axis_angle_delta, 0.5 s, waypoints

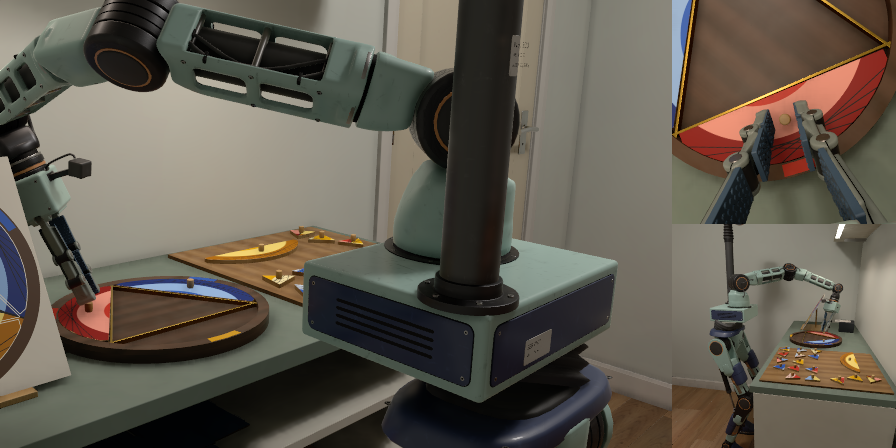R 571 158 62, -25 -31 -92, -78 62 0, 24. Base. Camera -412 671 410, 66 -72 -22, -73 -68 4

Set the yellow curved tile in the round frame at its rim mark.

position: 0.0 0.0 5.5
base: 0.0 0.0 0.0
